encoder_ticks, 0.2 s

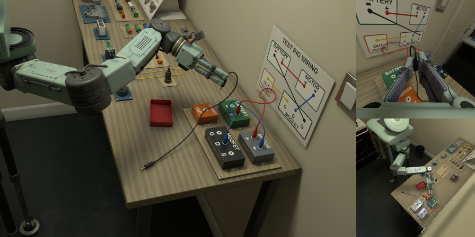R joints 63 106 -83 115 -144 95 80, 828 -182 183, 69 -65 -32, -61 -76 21, 10. Torso joints 615. Base. Camera 357 -1057 811, 28 72 -64, 95 -29 9
2762,3254,1099,3356,409,3134,2958,10,615,0,0,2048

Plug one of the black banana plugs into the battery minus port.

2685,3238,1002,3300,307,3115,3143,0,615,0,0,2048
